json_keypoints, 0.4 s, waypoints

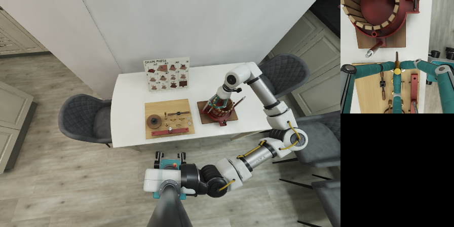R 500 -294 1065, 0 1 -100, -92 38 0, 10, tips 0 -11 199, 10 6 199, -10 6 199. Base. Camera 126 -6 1772, 39 2 -92, 4 -100 -1
{"arm": {"points": [500.6, -294.5, 1184.7, 514.4, -299.4, 1064.6, 486.3, -287.7, 1064.8], "thumb": [0.0, -11.0, 199.1], "index": [10.2, 6.0, 199.3], "middle": [-10.4, 5.9, 199.1]}, "base": [0.0, 0.0, 0.000]}

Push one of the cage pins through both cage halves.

{"arm": {"points": [565.0, -443.2, 1216.5, 574.2, -447.0, 1096.5, 555.7, -439.3, 1096.5], "thumb": [0.0, -4.8, 197.3], "index": [1.5, 0.7, 195.7], "middle": [-1.6, -0.2, 195.3]}}
